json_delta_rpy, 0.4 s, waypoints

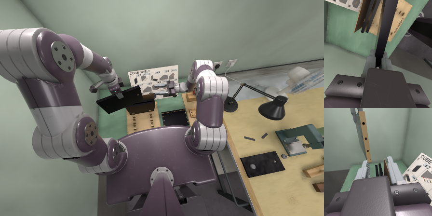R 448 -55 1145, 8 100 -1, 99 -8 13, 44. L 390 161 1243, 1 0 -100, -97 -25 -1, 16. Base. Camera 3 -12 1829, 41 -7 -91, -18 -98 0

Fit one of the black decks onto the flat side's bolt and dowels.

{"right": {"position": {"x": -35.7, "y": 128.7, "z": -2.0}, "rotation": {"roll": 0.7, "pitch": 6.9, "yaw": 19.5}}, "left": {"position": {"x": -0.7, "y": -0.2, "z": 0.9}, "grip": 0.00}, "base": {"forward": 0.2, "left": 0.1, "turn_left": 0.0}}
